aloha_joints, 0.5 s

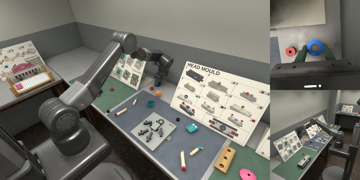R joints -5 75 40 22 65 -94, 764 77 17, 0 34 -94, 100 -1 0, 48. Torso joints 484. Base. Camera 35 -532 687, 50 62 -60, 72 -69 -11
[-0.086, 1.305, 0.695, 0.388, 1.134, -1.645, 0.43, 0.484, 0.000, 0.000, 0.000]

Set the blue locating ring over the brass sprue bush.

[-0.086, 1.240, 0.774, 0.390, 1.120, -1.645, 0.34, 0.484, 0.000, 0.000, 0.000]
